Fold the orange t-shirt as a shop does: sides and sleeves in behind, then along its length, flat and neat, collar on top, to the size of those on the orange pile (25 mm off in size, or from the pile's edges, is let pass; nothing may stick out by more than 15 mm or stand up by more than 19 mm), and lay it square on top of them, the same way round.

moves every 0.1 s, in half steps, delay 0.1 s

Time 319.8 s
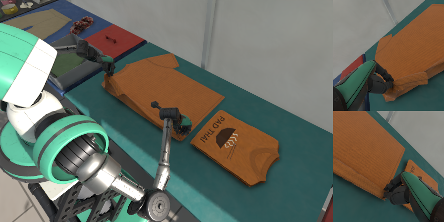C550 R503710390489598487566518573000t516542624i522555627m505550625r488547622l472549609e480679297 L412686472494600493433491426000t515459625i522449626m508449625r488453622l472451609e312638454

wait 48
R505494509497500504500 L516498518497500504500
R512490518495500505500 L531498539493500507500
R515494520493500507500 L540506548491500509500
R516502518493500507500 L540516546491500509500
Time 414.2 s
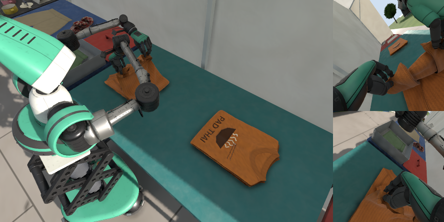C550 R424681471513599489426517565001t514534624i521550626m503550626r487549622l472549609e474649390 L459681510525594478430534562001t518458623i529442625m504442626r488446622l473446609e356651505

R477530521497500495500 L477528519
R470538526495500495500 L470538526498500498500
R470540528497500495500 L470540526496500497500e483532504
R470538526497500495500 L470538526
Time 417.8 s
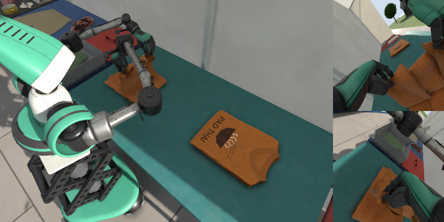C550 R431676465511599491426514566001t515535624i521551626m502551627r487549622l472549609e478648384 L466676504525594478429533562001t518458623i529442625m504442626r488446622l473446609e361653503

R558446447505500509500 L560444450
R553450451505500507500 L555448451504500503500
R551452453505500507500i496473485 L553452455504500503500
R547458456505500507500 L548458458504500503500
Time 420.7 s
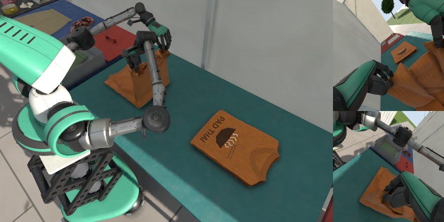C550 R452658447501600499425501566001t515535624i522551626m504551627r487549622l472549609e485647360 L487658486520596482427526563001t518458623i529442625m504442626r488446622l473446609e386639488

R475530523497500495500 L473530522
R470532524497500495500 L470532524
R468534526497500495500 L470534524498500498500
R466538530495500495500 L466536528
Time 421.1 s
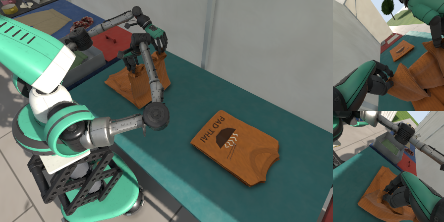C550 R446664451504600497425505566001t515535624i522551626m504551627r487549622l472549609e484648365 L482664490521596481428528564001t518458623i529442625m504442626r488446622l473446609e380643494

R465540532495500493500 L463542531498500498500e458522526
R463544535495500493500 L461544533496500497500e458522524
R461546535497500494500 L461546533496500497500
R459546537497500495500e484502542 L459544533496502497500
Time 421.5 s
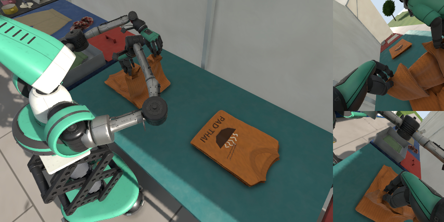C550 R439673458508599493426511566001t515535624i522551626m504551627r487549622l472549609e483649372 L475673497523595480429531563001t518458623i529442625m504442626r488446622l473446609e372648499

R459548537495500495500e482502544 L457546534498502498500
R456550538495500493500e479502548 L457548536499502496500
R456552538495500493500 L456552538499500496500r500502500
R456550538495500493500 L456552538496500497500
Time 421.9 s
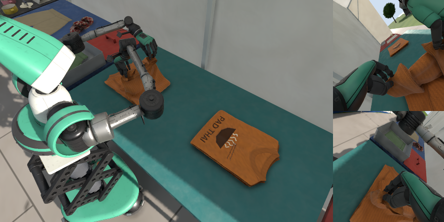C550 R431683465512599489426516565001t515535624i522551626m504551627r487549622l472549609e479650381 L467682504525594478430533563001t518458623i529442625m504442626r488446622l473446609e363654503

R456548540493500491500 L456550538496500497500
R456550538493500491500 L457550536496500497500
R456548538495500491500 L457548536496500497500
R459548537495500493500 L457546534
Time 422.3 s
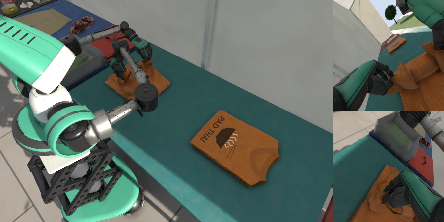C550 R422693473517597484427524564001t515535624i522550626m504551627r487549622l472549609e473652392 L458693511527593476431536562001t518458623i529442625m504442626r487447622l473446609e356660504

R459546535495500493500 L459546533498500498500
R461544533495500493500 L461544533498500498500e480514501
R463542533495500493500 L463542531496500497500e486512500
R465538532495500493500 L466538530498500498500
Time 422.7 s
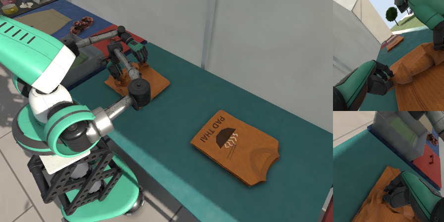C550 R414702480522595480428530563001t515535624i522550626m504551627r487549622l472549609e464654402 L450702518529592474431539562001t518458623i529442625m504442626r487447622l473446609e351665505

R468536528497500494500 L468538528498500498500
R470532526497500494500e459502531 L472532524498502498500
R472530524497500495500 L475530523498500498500
R475526521497500495500 L477526519498500498500
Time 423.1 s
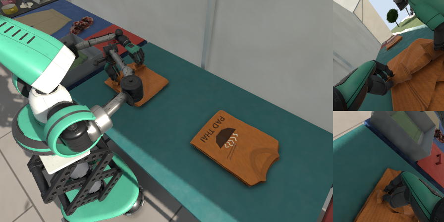C550 R408710486526594477430535562001t515535624i522550626m504551627r487549622l472549609e455656410 L444709524530591473432541561001t518458623i529442625m504442626r487446622l473446609e350668504

R479524517499500496500 L479524517
R488514511 L486512510
L495504503
R500500500500500500500
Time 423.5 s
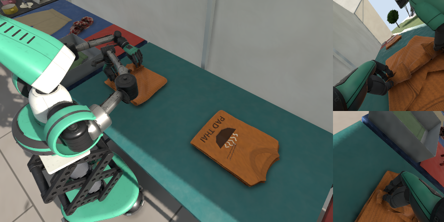C550 R405714489528593475431537561001t515535625i522550626m504551627r487549622l472549609e449657414 L440713527531591472432542561001t518458623i529442625m504442626r487446622l473446609e349670504

hold
hold
hold
R500498498
hold
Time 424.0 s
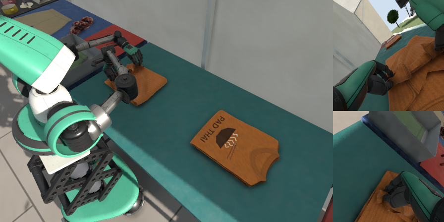C550 R405714489528593475430537561001t515535625i522550626m504551627r487549622l472549609e449657414 L441713527531591472432542561001t518458623i529442625m504442626r487446622l473446609e349670504

hold
hold
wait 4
Rt505541478i496477488m501487492r500501500l500502500 Lt503466480i491518492m501513494r500500499l500499500
Rt502521492i499495497m500503498r499512501l498512502 Lt500487493i493506497m500500497r500490500l498490502
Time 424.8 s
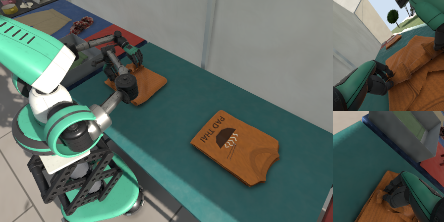C550 R405714489528593475430537561001t515535625i522550626m504551627r487549622l472549609e449657414 L441713527531591472432542561001t518458623i529442625m504442626r487446622l473446609e349670504

Rt500492500i499519501m499523501r499524501l498525502 Lt498516501i495488500m500486499r500482500l498481502
Rt499477501i500526501m498528499r500527501l501531499 Lt499529502i498479501m500480500r501480500l499478500
Rt499472500i498531498m498525498r501517499 Lt499533502i498477500m500481500l501485499
Rt500480500i499518498m499512498r501510498 Lt499521501i499486500r500489499l501490499
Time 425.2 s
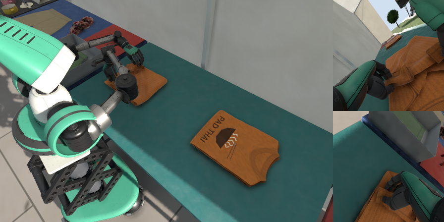C550 R405714489528593475430537561033t515524625i522570627m505574627r486573623l471576611e449657414 L441713527531591472432542561033t515475624i522427626m504426626r488428622l471426611e349670504

Rt500494499i499506498m499504499r501505498 Lt500507500i500496500m500496500r500493499l501493499
Ri500498500l500501500 Li500501500
Rt500502500m501499500r500502500 Lt500498500r500498500l501498499
hold
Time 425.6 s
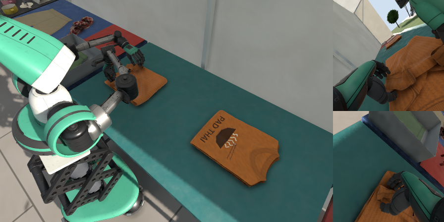C550 R405714489528593475430537561054t515512624i521581625m504581625r488580621l472583609e449657414 L441713527531591472432542561054t515488625i521419625m504419625r488420621l472417609e349670504

R500498500502500502500 L500498498502500502500
R502496498505500505500 L500496498505500505500
R505494497507500509500 L501494496509500509500
R505494497509500509500 L503494494511500512500
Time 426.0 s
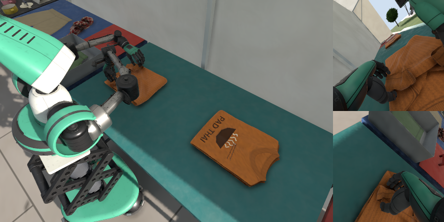C550 R405713489526594477430535562052t515513624i521580625m504580625r487581621l472583609e450657413 L441713527529592474431539562052t515487624i521420625m504419626r488419621l472417609e349669504

R505494497509500509500 L503492496511500512500
R505494497509500509500 L503494496511500512500
R505494497509500511500 L503494496511500512500
R505494497509500511500 L503494496511500512500
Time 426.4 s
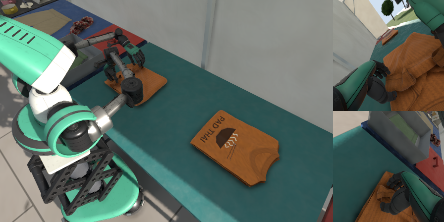C550 R406712488520597483428526564052t515513624i521580625m504580625r487581621l472583609e455659410 L441712526521596481429528564052t515487624i521420625m504419626r488419621l472417609e349666505

R505494495509500511500 L503492496511500512500
R505494497511500510500 L503492494511500512500
R505496497509502509500 L503494494509500511500e502480500
R505496497509500509500 L503494496509500511500
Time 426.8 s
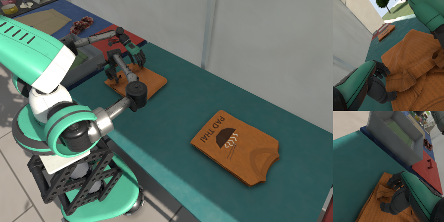C550 R406711488512599490426516565052t515513624i521580625m504580625r487581621l472583609e460661406 L441711526513598488427517566052t515487624i521420625m504419626r488419621l472417609e349664505

R505494497509500511500 L503494496511500512500
R505494497509500511500 L503494494511500512500
R505496495509500511500e519506480 L503494494511500510500
R505496495509500509500 L503494496511500510500
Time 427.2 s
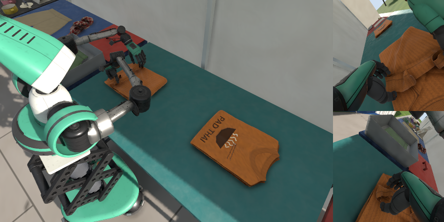C550 R407710488505600496425506566052t515513624i521580625m504580625r487581621l472583609e463664402 L441710525505600495426507567052t515487624i521420625m504419626r488419621l472417609e351660505

R505494497507500507500 L503494496509500509500
R502496498503500505500
hold
hold
